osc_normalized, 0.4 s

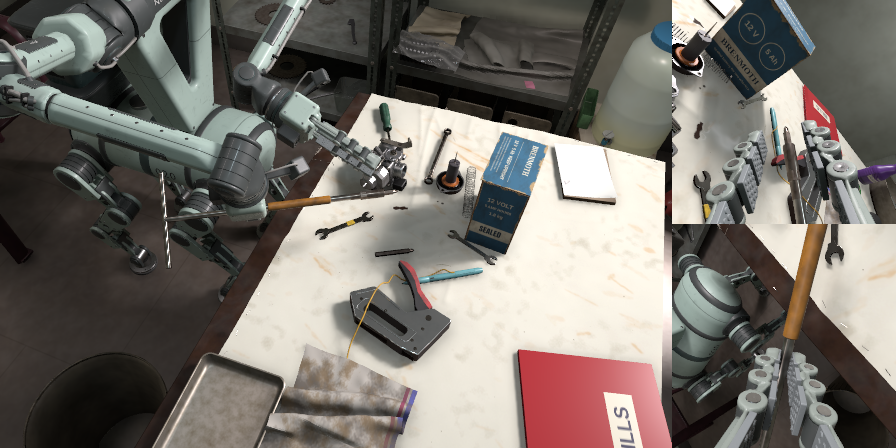R 489 -391 124, -24 42 -88, 45 -75 -48, 9. L 632 -242 142, 94 -11 -33, 25 -43 87, 36. Camera 825 -869 793, -23 58 -78, 93 37 0

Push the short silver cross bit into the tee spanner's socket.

[0.293, 0.025, -0.104, -0.234, -0.255, 0.243, 1.00, 0.000, 0.201, 0.101, 0.000, 0.000, -0.001, -0.03]
